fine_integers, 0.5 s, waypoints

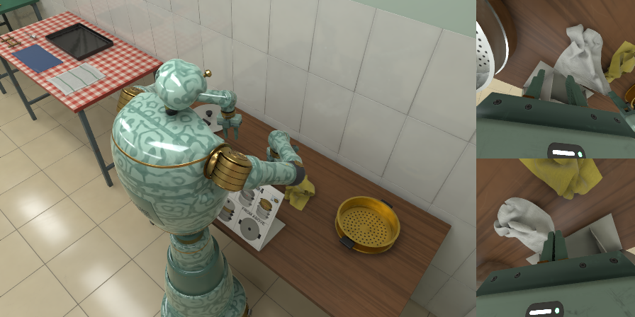R 469 -92 173, 1 3 -100, -36 -93 -3, 2. L 451 172 246, -4 -13 -99, 40 -91 11, 41. Base. Camera -492 -755 1462, 51 47 -72, 68 -74 -1
46893,-9217,17270,-30610,5707,-72,176,45051,17174,24608,29531,6164,-947,4134,0,0,0

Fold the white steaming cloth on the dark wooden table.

46987,-9261,22412,-30197,7814,-5,447,45356,16484,26918,26171,12937,-1982,4434,-6,10,0
